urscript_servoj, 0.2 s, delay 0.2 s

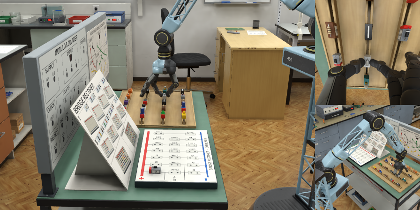R joints 29 49 0 98 -2 33 -10, 667 -332 51, -1 -1 -100, 96 -29 -1, 10, tips 0 -18 175, 30 109 169, 0 15 176, -30 109 169. Torso joints 620. Camera 1096 1321 630, -22 -91 -35, -97 23 -1
servoj([0.5024, 0.8625, 0.0074, 1.7070, -0.0278, 0.5756, -0.1829])
rq_move(238)
set_thumb([0.000, -0.018, 0.175])
set_index([0.030, 0.109, 0.169])
set_middle([0.000, 0.015, 0.176])
set_ring([-0.030, 0.109, 0.169])
set_torso([0.620])

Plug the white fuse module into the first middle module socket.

servoj([0.4596, 0.8000, -0.0003, 1.7322, -0.0170, 0.6133, -0.1371])
rq_move(255)
set_thumb([0.000, 0.016, 0.155])
set_index([0.030, 0.099, 0.175])
set_middle([0.000, -0.034, 0.143])
set_ring([-0.030, 0.099, 0.175])
